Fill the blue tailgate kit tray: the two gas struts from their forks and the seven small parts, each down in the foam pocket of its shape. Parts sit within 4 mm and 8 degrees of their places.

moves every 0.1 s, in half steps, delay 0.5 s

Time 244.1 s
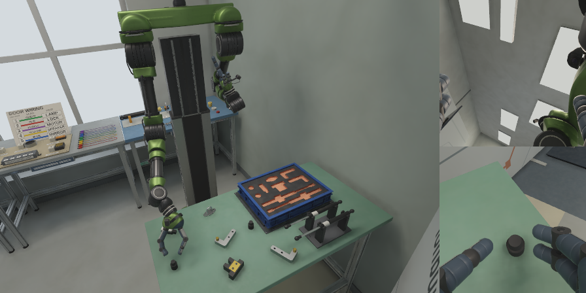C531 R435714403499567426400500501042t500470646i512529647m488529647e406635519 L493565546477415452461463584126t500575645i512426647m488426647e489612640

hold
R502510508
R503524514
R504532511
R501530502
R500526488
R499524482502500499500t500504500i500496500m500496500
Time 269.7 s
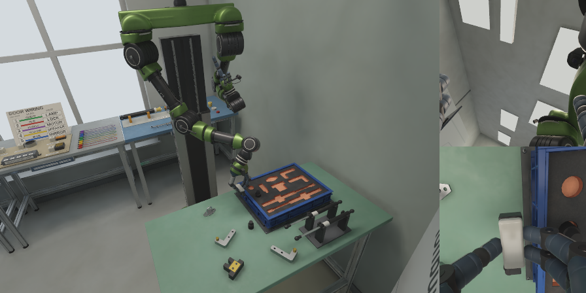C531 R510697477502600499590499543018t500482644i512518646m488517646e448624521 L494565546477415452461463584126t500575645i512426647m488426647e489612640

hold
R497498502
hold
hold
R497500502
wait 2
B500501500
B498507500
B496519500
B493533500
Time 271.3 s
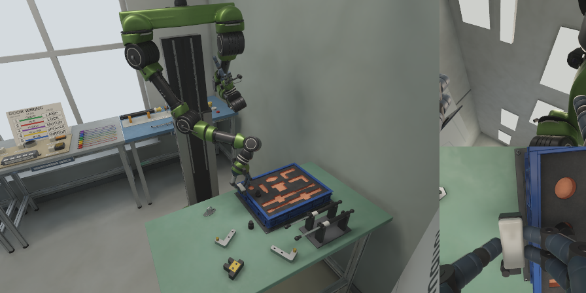C531 R515697481502600499590498543018t500482644i512518646m488517646e455624525 L498565549477415452461463584126t500575645i512426647m488426647e496612644

B494530500
B496517500
hold
hold
Rt500508498i500491497
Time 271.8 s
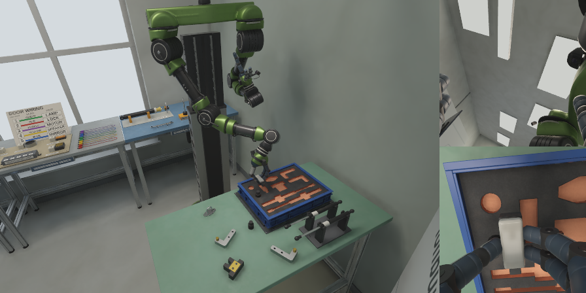C531 R540697496501600498590500543018t500482644i512518646m488517646e477624539 L525565565477415452461463585126t500575645i512426647m488426647e519612658

hold
hold
hold
hold
hold
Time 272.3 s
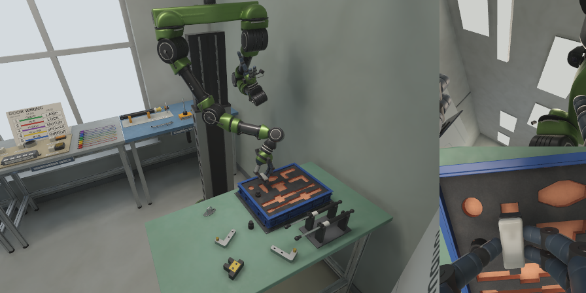C531 R542697497502600499590499543018t500482645i512517646m488517646e481624541 L526565566477415452461463584126t500575645i512426647m488426647e523612661

hold
hold
hold
hold
hold
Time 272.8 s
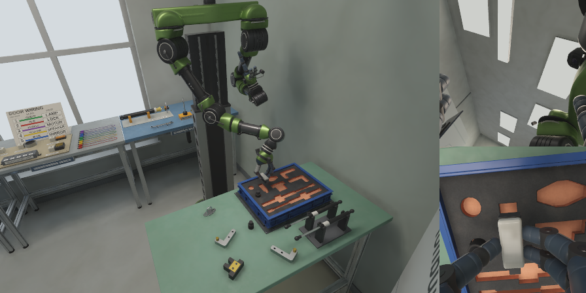C531 R543697498501600499590500543018t500481645i512517646m488517646e481624541 L527565566477415452461463584126t500575645i512426647m488426647e522612660

hold
hold
hold
hold
R496512500
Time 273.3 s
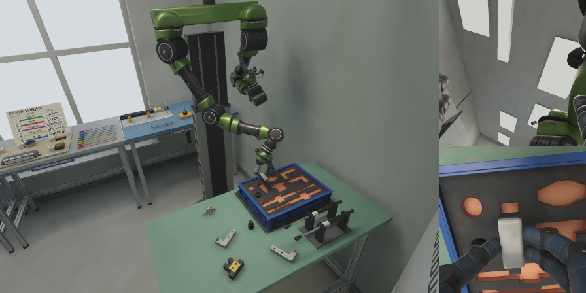C531 R543697498501600499590499543018t500481645i512517646m488517646e481624541 L527565566477415452461463584126t500575645i512426647m488426647e522612660

R496526500
R496544500
R497550499
R496548500
R496538500
R497528499
R497520499
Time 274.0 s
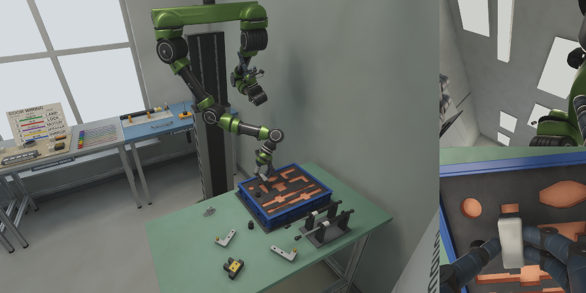C531 R543700498501600499590499543018t500481645i512517646m488517646e482623541 L527565566477415452461463584126t500575645i512426647m488426647e522612660

R497516502
R498512501t500507498i500494498m500494498
Rt500502499i500498499m500498499
R498502501t500499500i500501500m500501500
Rt500498500i500502500m500502500
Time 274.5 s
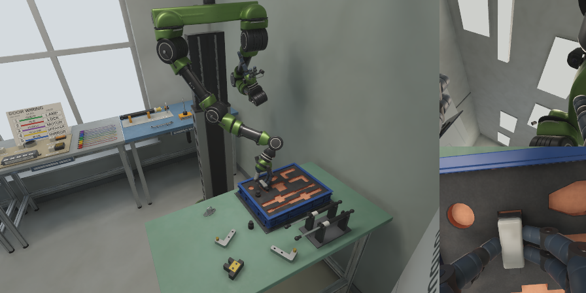C531 R542710497501600499590500543018t500481645i512517646m488517646e485621539 L527565566477415452461463584126t500575645i512426647m488426647e522612660

Rt500497500i500503500m500503500
Rt500496500i500504500m500504500
Rt500496500i500503500m500503500
hold
Rt500497500
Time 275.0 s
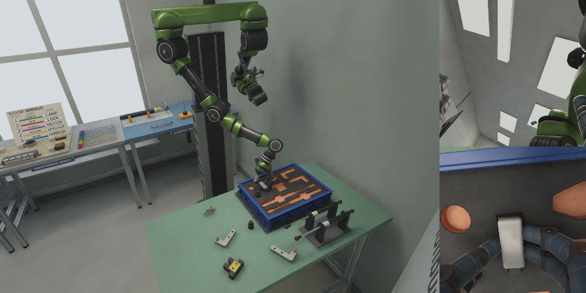C531 R543712497501600499590499543021t500480645i512519646m488518646e486620538 L527565566477415452461463584126t500575645i512426647m488426647e522612660

hold
hold
hold
R497480499
R498464501497498499500t500501501
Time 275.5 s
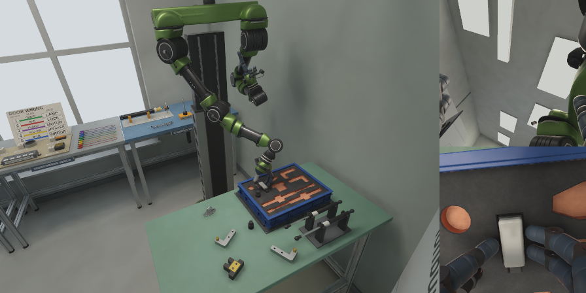C531 R542712497501600499590499543030t500475645i512522646m488522646e486620538 L527565566477415452461463584126t500575645i512426647m488426647e522612660

R498458501488492500500t500503500i500498500m500498500
R495466503478484501500t500508498i500495499m500494499
R491474500468478504500t500501500i500499500m500499500
R485478497464476505500i500501501m500502501
R480480493464476505500m500503501
R473480490463476503500
R468482488463474503500i500501500
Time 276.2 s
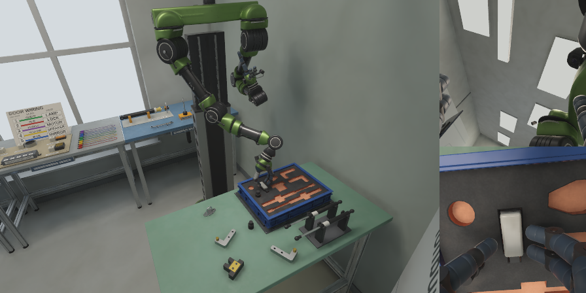C531 R543706497501600494589501545028t500476645i512521646m488521646e482624542 L527565566477415452461463584126t500575645i512426647m488426647e522612660

R463484487464474505500
R459486484465474506500
R453488483467472507500
R451490482467472507500
R445494481468470509500
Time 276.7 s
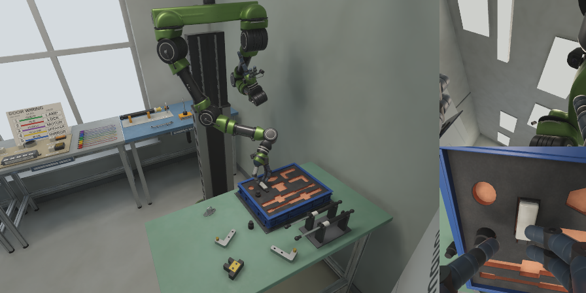C531 R538701495502594465577521560027t500477645i512521647m488521647e471630551 L527565566477415452461463584126t500575645i512426647m488426647e522612660

R441496478467470512500
R439498477470468512500
R436500477472468516500
R434504478475468517500
R433508476478468517500
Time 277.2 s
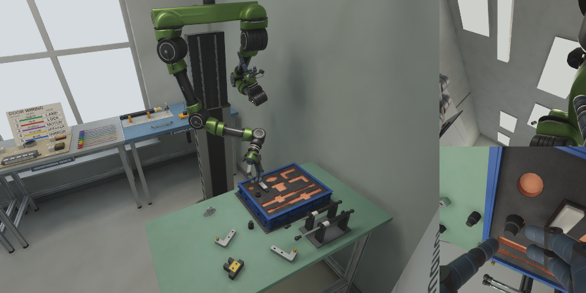C531 R529698491507583445563539567028t500477645i512522647m488521647e455636556 L527565566477415452461463584126t500575645i512426647m488426647e522612660

R432510477479466519500
R433512479482466522500
R432514481484466525500
R435514482487466526500
R436516484490466527500
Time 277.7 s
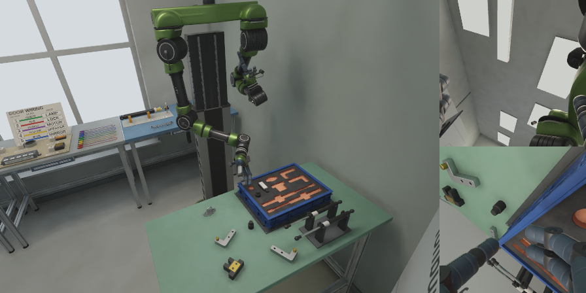C531 R515698485514571431540560569028t500477645i512522647m488521647e436638561 L527565566477415452461463584126t500575645i512426647m488426647e522612660

R437514486494468529500
R440514488496468530500
R444512491499470531500
R448510493502472531500
R450508494505472534500
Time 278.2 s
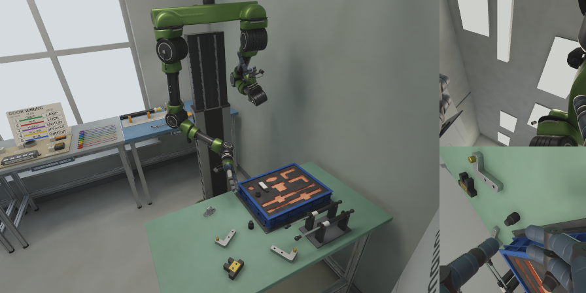C531 R500701480521565427508573568028t500477645i512522647m488521647e422636570 L526565566477415452461463584126t500575645i512426647m488426647e522612660

R455506494508474534500
R457504493513476534500
R459502493517478534500
R459500493519478533500
R460500495521478532500
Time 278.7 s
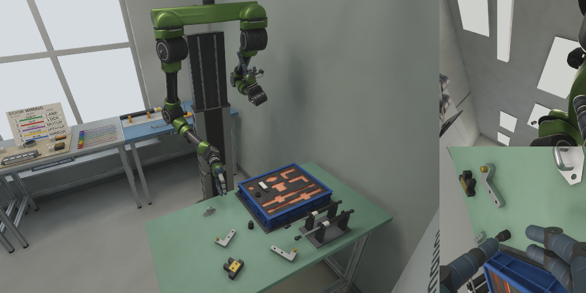C531 R487704477522570432474571565028t500477645i512522647m488521647e418634581 L526565566477415452461463584126t500575645i512426647m488426647e522612660

R462498494522480531500
R463498496521482529500
R466498496518486524500
R473498497514488520500
R482498497511492515500
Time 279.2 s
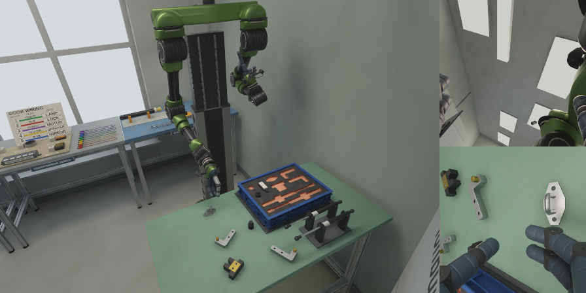C531 R477705476513582444445553564028t500477645i512522647m488521647e422633587 L526565566477415452461463584126t500575645i512426647m488426647e522612660

R489498497508494509500
hold
hold
hold
hold
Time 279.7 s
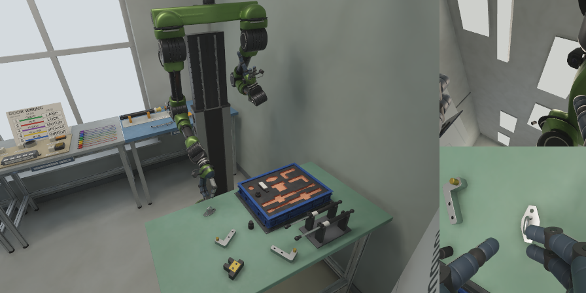C531 R469704476502590457428531562028t500477645i512522647m488521647e427634587 L526565566477415452461463584126t500575645i512426647m488426647e522612660

hold
hold
R503500501
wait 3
R500502500
R500510500e500510500 L500510500e500510500
R500526500e500526500 L500526500e500526500
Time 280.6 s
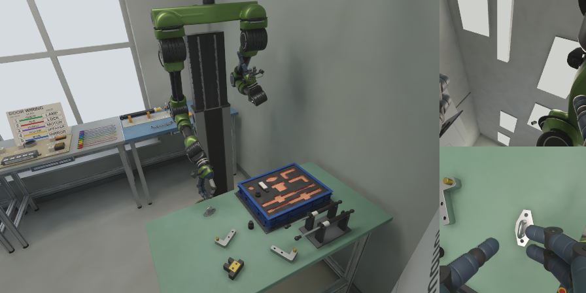C531 R469704475500592460426527562028t500477645i512522647m488521647e427634586 L526565566477415452461463584126t500575645i512426647m488426647e522612660

R500540500e500542500 L500542500e500542500
R500544500e498546501 L500544500e500546500
R500536500e498538501 L500536500e500538500
hold
hold
hold
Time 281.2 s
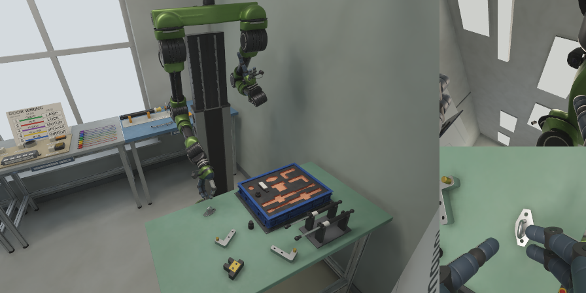C531 R469707475500591460426527562028t500477645i512522647m488521647e427638586 L526568566477415452461463584126t500575645i512426647m488426647e522616660

hold
R499500498
R498502497506502499500
R499504494512506498500
R499504489521510497500
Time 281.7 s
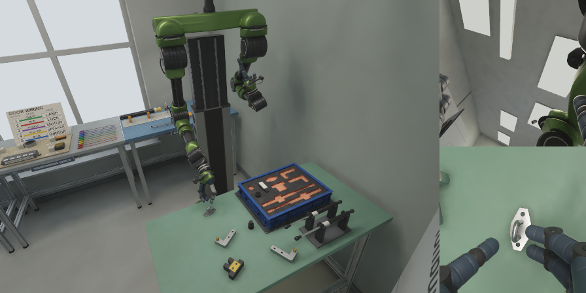C531 R469713476500591460426527562028t500477645i512522647m488521647e427643586 L526574566477415452461463584126t500575645i512426647m488426647e522620660

R498506485530514497500
R499504482536518495500
R500506484539520496500
R502506487536518498500
R502510492531516498500
R501518495522512499500
